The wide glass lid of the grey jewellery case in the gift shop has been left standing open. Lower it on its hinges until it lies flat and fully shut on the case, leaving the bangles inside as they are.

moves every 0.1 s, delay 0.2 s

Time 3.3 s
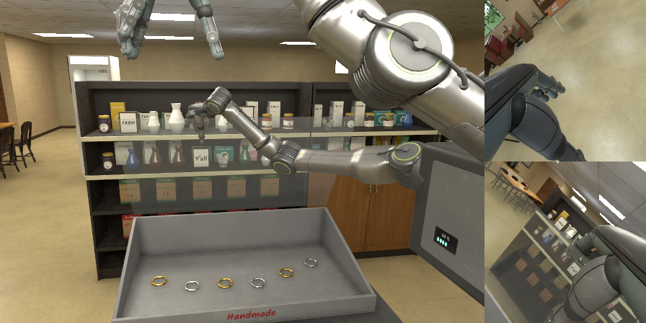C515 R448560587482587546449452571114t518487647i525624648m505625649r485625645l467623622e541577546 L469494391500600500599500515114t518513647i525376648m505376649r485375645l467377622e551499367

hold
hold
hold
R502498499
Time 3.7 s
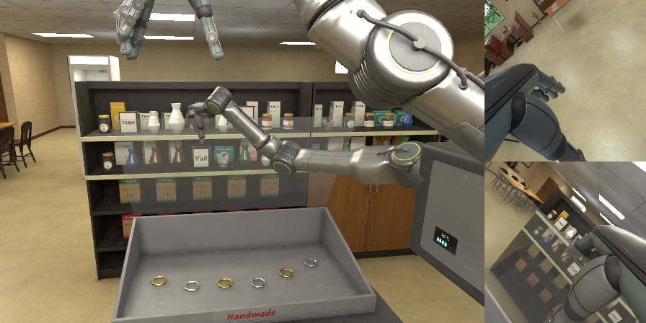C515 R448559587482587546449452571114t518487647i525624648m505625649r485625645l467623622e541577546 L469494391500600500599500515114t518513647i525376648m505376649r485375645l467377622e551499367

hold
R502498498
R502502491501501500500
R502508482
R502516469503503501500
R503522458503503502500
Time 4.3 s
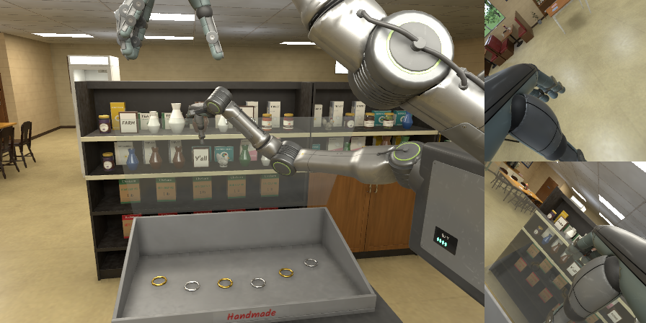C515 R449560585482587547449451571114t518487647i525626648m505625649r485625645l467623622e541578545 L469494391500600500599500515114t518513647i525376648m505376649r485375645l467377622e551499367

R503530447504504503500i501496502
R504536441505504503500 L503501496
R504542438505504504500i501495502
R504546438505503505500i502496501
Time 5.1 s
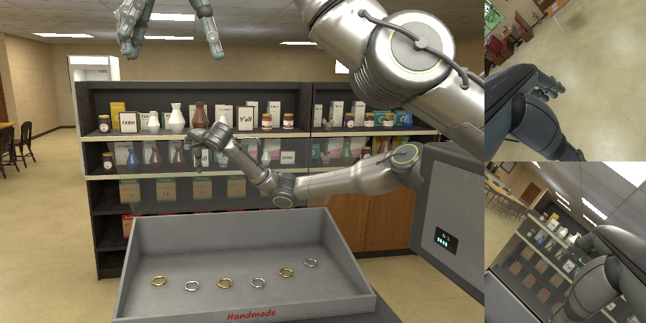C515 R450583553477580555461441571114t518487647i525625648m505625649r485625645l467623622e537608527 L469494391500600500599500515114t518513647i525376648m505376649r485375645l467377622e551499367

R507555449499501503500
R507557451497500502500i501497501 L503501497
R507558454496500502500
R507559456495500502500
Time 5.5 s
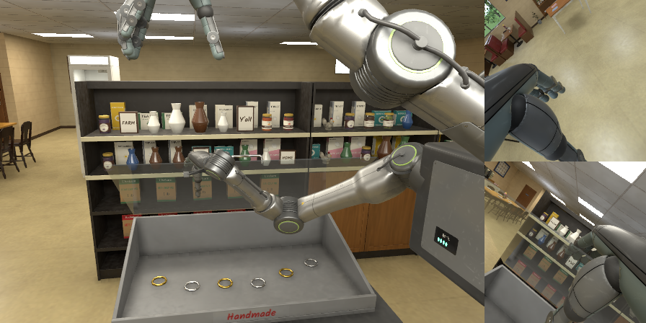C515 R452600536473579555466439571114t518487647i525624648m505625649r485625645l467623622e540625513 L469494391500600500599500515114t518513647i525376648m505376649r485375645l467377622e551499367

R507561459495499501500 L503500498
R508562461494499500500
R507564464494499499500i500495501
R507565467493499499500
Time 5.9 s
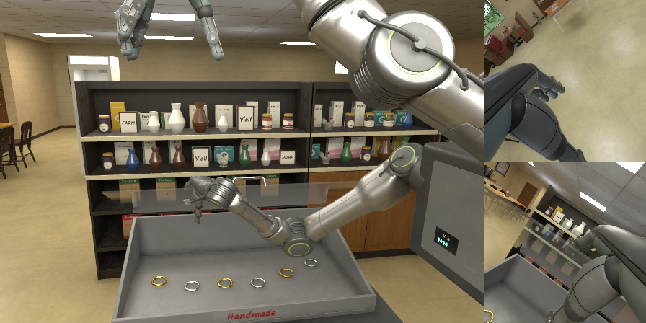C515 R454620523471581551467442574114t518487647i526625648m505625649r485625645l467623622e547639500 L469494391500600500599500515114t518513647i525376648m505376649r485375645l467377622e551499367

R507566471493499498500
R507567473493498498500i500495502
R507567477493498498500i499493502
R506568480493498498500i499492502
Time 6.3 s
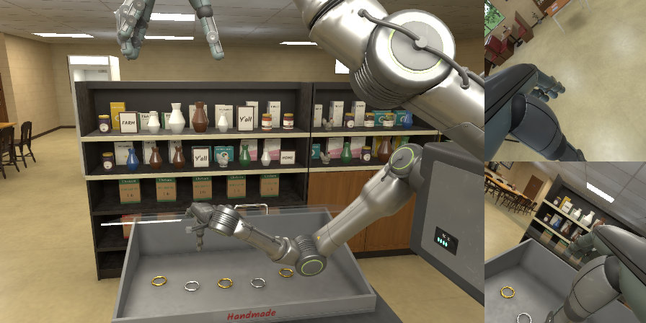C515 R456642513472585544465448578114t518487647i526624648m505625649r485625645l467623622e555648491 L469494391500600500599500515114t518513647i525376648m505376649r485375645l467377622e551499367

R506568485493498497500i499492502
R505569488493498497500i499494501
R504570492493498497500i499493502
R504570495493498497500
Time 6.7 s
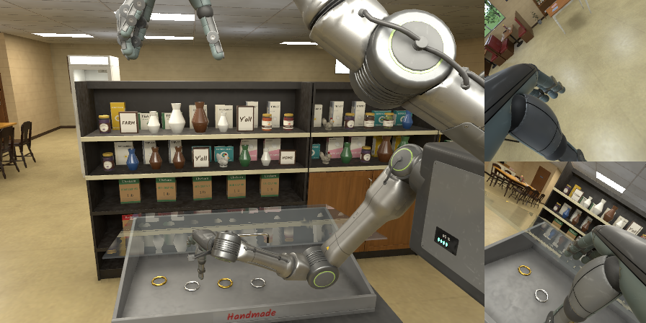C515 R457665507474589537462455581114t518487647i525618650m505625649r485625645l467623622e562655486 L469494391500600500599500515114t518513647i525376648m505376649r485375645l467377622e551499367

R504570499493498496500i500494502
R504570502493497496500i500496501
R503565505493497497500i500497500
R502558507494498497500i500500499
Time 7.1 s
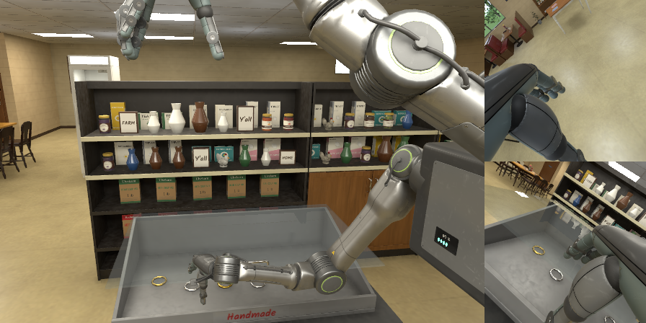C515 R458689506477593530458463583114t518487647i525614651m505625649r485625645l467623622e567657485 L469494391500600500599500515114t518513647i525376648m505376649r485375645l467377622e551499367

R501548508495498498500i500502499
R501540508496498498500i500501500
R501532507496498499500i500508499
R502526506496499499500i500509498
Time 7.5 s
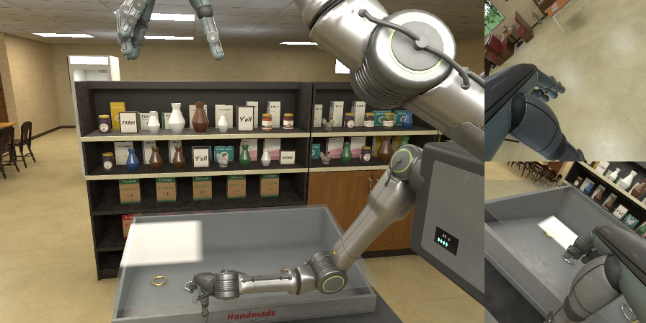C515 R458707508480595524455469584114t518487647i525615650m505626649r485625645l467623622e568658487 L469494391500600500599500515114t518513647i525376648m505376649r485375645l467377622e551499367

R502520505497499499500
R502515505m500498500
R501509503
R502505501499500500500i500501500m500498501
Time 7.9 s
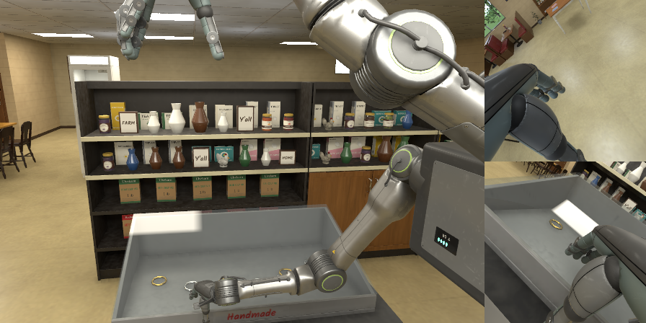C515 R458715510480596521454472584114t518487647i525623649m505626648r485625645l467623622e567657488 L469494391500600500599500515114t518513647i525376648m505376649r485375645l467377622e551499367

hold
R501504501
Rm499497502
hold
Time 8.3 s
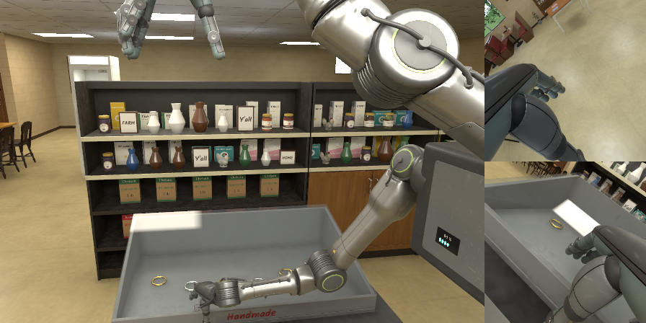C515 R459715510480595521454471584114t518487647i525623649m505626648r485625645l467623622e567657488 L470494391500600500599500515114t518513647i525376648m505376649r485375645l467377622e551499367

R502498499
R502485494
R502469488
R500450482
R501439478m500501499
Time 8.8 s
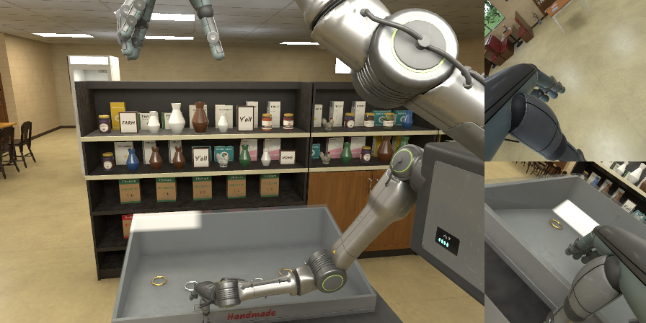C515 R459714509480596521454472584114t518487647i525623649m504624650r485625645l467623622e568658488 L469495391500600500599500515114t518513647i525376648m505376649r485375645l467377622e551499367

R502434476500500500500
R502441478
R501460485
hold
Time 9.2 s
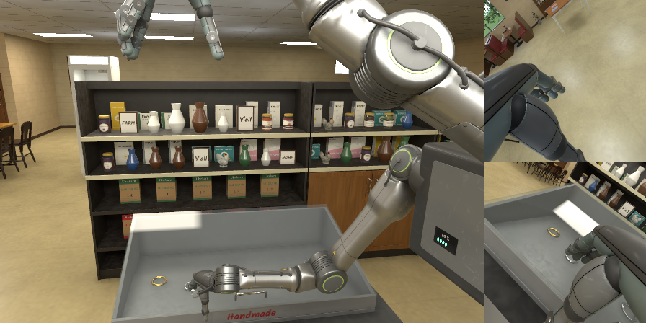C515 R459695503480596520454473584114t518487647i525623649m504624649r485625645l467623622e567658486 L470494391500600500599500515114t518513647i525376648m505376649r485375645l467377622e551499367

hold
hold
hold
hold
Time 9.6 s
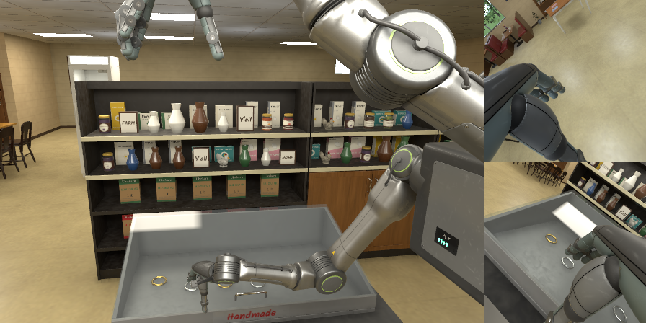C515 R459688500480596520454473584114t518487647i525623649m504624649r485625645l467623622e566657485 L469495391500600500599500515114t518513647i525376648m505376649r485375645l467377622e551499367

hold
R501498498
R500498499
hold
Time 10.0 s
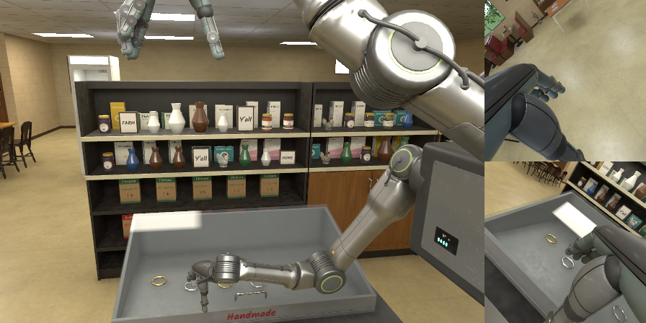C515 R459688500480596520454473584114t518487647i525623649m504624649r485625645l467623622e566657485 L469494391500600500599500515114t518513647i525376648m505376649r485375645l467377622e551499367

hold
hold
hold
hold
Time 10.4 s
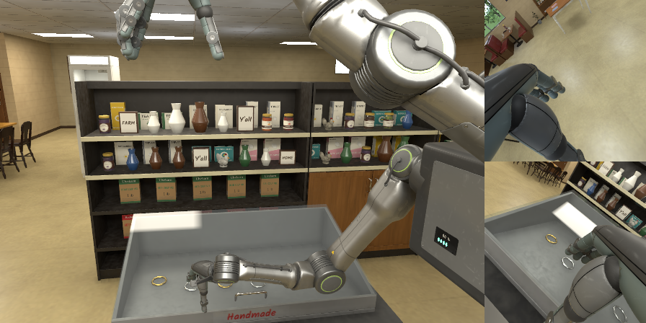C515 R458688500480596520454473584114t518487647i525623649m504624649r485625645l467623622e566657485 L469494391500600500599500515114t518513647i525376648m505376649r485375645l467377622e551499367

hold
hold
hold
hold
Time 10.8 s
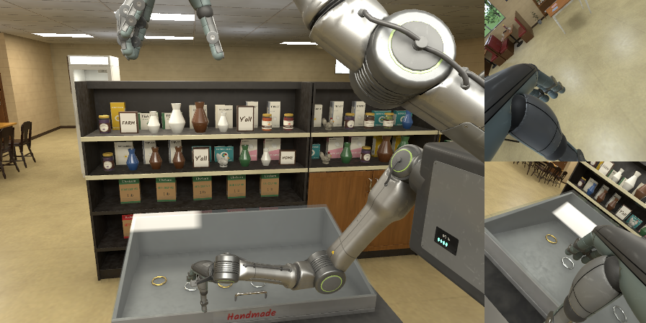C515 R458688500480596520454473584114t518487647i525623649m504624649r485625645l467623622e566657485 L469494391500600500599500515114t518513647i525376648m505376649r485375645l467377622e551499367

hold
hold
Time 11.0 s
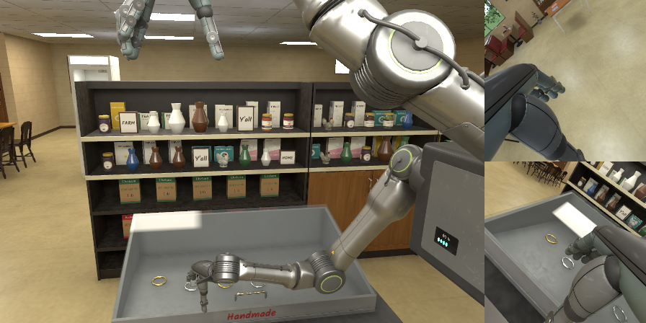C515 R458688500480596520454473584114t518487647i525623649m504624649r485625645l467623622e566657485 L469494391500600500599500515114t518513647i525376648m505376649r485375645l467377622e551499367

hold
hold
hold
hold
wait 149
done
